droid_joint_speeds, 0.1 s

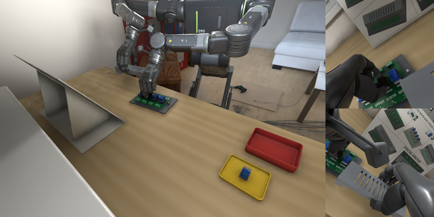R joints -30 103 35 135 58 -64 72, 429 -317 112, 0 0 -100, 99 -14 0, 46, tips 15 17 124, 21 77 125, 4 78 125, -12 78 121, -27 75 110. L joints 89 -8 -90 76 43 -82 80, 523 -174 42, 0 0 -100, -99 13 0, 10, tips 15 -28 124, 16 -64 125, 6 -44 72, -10 -40 64, -21 -39 58. Torso joints 178. Camera 1060 177 430, -70 -38 -60, -41 91 -8

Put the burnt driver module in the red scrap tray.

[0.00, 0.00, 0.00, 0.00, 0.00, 0.00, 0.00, 0.68, 0.000, 0.000, 0.000, 0.000, 0.000, 0.000, 0.000, 0.000, 0.000, 0.000, 0.000, 0.000, 0.000, 0.000, 0.000, 0.02, 0.00, 0.02, 0.01, 0.02, -0.02, -0.01, 1.00, 0.000, 0.000, 0.000, 0.000, 0.000, 0.000, 0.000, 0.000, -0.010, 0.000, 0.000, -0.010, 0.005, 0.000, -0.018, 0.000]
